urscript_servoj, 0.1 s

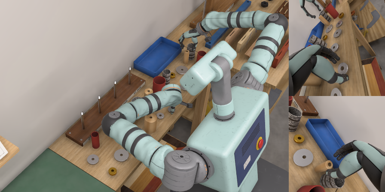R joints 59 115 -64 102 132 -37 -12, 498 -498 100, 0 0 -100, 97 26 0, 38, tips 13 14 105, 18 65 106, 4 64 105. L joints 100 14 -83 102 68 -71 80, 387 -192 22, 1 0 -100, -50 87 0, 43, tips 13 -11 105, 18 -67 105, 4 -67 105. Torso joints 132. Base. Camera -168 884 1350, 38 -58 -72, -82 -57 3
servoj([1.0266, 2.0066, -1.1097, 1.7729, 2.3113, -0.6442, -0.2085]) # right
rq_move(136) # right
set_thumb([0.013, 0.014, 0.105]) # right
set_index([0.018, 0.065, 0.106]) # right
set_middle([0.004, 0.064, 0.105]) # right
servoj([1.7452, 0.2527, -1.4566, 1.7869, 1.1853, -1.2371, 1.3902]) # left
rq_move(119) # left
set_thumb([0.013, -0.011, 0.105]) # left
set_index([0.018, -0.067, 0.105]) # left
set_middle([0.004, -0.067, 0.105]) # left
set_torso([0.132])
set_base([0.000, 0.000, 0.0000])

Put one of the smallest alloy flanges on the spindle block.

set_middle([0.004, 0.065, 0.105]) # right
servoj([1.7221, 0.2464, -1.4693, 1.7760, 1.1553, -1.2257, 1.3857]) # left
rq_move(150) # left
set_thumb([0.013, -0.018, 0.105]) # left
set_index([0.018, -0.060, 0.105]) # left
set_middle([0.004, -0.060, 0.105]) # left
set_base([0.000, 0.000, 0.0001])
